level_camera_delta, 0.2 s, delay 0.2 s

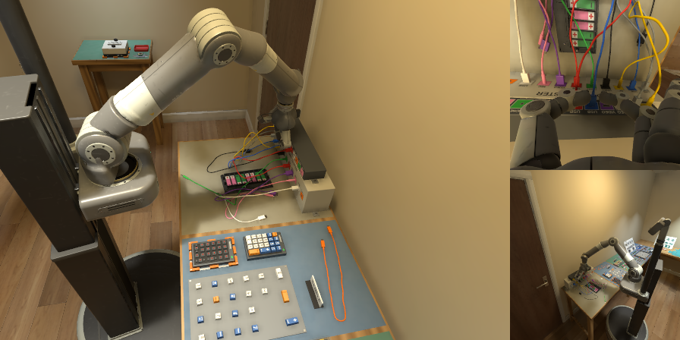R 153 746 987, 3 99 12, -27 -11 96, 13, tips 0 -19 157, 30 125 157, 0 17 160, -30 124 158. Base. Camera 1716, 4 68 73, 100 -7 0

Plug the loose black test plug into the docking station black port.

R437494521498502501496t500501501i500500500m500498500r500502498 B500500501
